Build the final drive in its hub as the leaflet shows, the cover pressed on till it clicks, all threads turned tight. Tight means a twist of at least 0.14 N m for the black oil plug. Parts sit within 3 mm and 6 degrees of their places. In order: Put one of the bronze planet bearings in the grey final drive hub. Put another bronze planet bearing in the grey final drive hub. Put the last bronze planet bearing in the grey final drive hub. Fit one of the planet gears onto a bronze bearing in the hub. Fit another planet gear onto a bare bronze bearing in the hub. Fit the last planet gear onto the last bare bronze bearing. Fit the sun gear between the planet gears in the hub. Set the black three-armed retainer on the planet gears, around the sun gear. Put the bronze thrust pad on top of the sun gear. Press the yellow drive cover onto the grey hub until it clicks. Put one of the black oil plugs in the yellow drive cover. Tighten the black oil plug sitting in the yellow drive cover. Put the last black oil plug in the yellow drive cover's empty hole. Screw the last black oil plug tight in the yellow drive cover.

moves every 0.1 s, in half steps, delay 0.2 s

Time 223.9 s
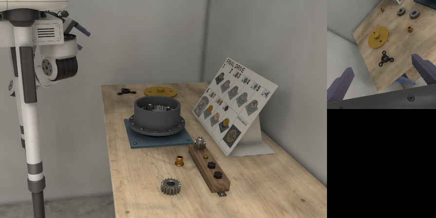C522 R406571634580558513486540409110e343616588

hold
B495498500
B483493500
B468486499
B456481499
B453479499
B458482500
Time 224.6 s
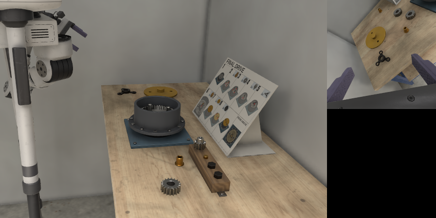C522 R398571623580558513486540409110e336616579

B471487500
B487494500
hold
hold
hold
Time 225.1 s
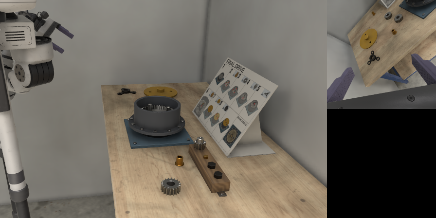C522 R391570613580558513486540409110e328616567

hold
hold
hold
hold
R502500503
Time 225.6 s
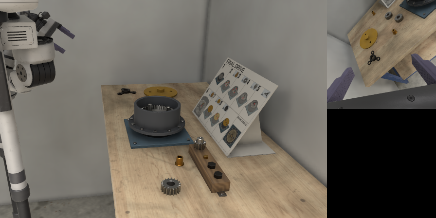C522 R392571614580558513486540409110e328616568

R508500509503498501500
R517500518505496502500
R526500526508494502500e502494508
R534498536512492500500e503492510
R542498545515490503500e505492513
R550498552520490503500e507490517
